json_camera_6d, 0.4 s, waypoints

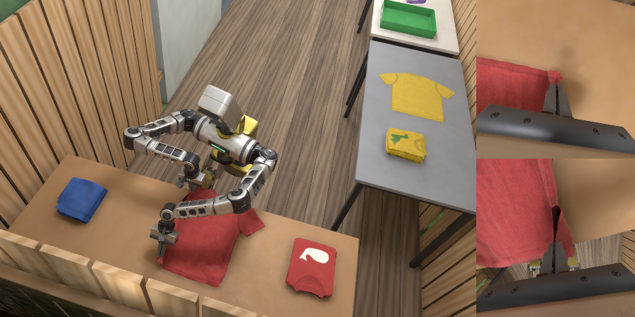R -212 142 1701, -7 62 78, -94 -31 16, 2. L -328 404 1558, -23 90 38, -94 -31 16, 2. Base. Camera 2322, 7 -63 -78
{"right": {"position": [-0.212, 0.142, 1.701], "rotation": [-0.341, 0.719, -0.606, -0.937, -0.309, 0.162], "gripper": 0.002}, "left": {"position": [-0.328, 0.404, 1.558], "rotation": [-0.264, 0.316, -0.911, -0.937, -0.310, 0.164], "gripper": 0.002}, "base": [0.000, 0.000, 0.000]}

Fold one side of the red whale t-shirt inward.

{"right": {"position": [-0.172, 0.160, 1.701], "rotation": [-0.341, 0.719, -0.606, -0.938, -0.307, 0.163], "gripper": 0.001}, "left": {"position": [-0.314, 0.409, 1.557], "rotation": [-0.264, 0.316, -0.911, -0.937, -0.309, 0.164], "gripper": 0.001}, "base": [0.000, 0.000, 0.000]}
